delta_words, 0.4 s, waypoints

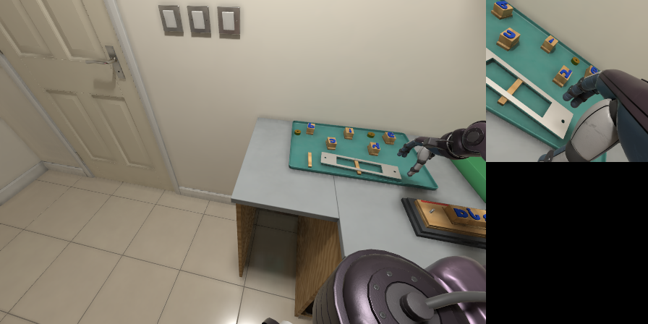R 477 400 424, -12 99 7, 27 -4 96, 67, tips 12 -1 104, 20 79 106, 5 79 105, -9 34 55, -18 33 50. Base. Head -37 43. Camera 519, 0 68 73, 100 0 0

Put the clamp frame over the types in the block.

R left 61 down 50 away 103 tipnear 4 cw 3 tipright 7t500500500i500501500m500501500r500500499l501500499 B500500500
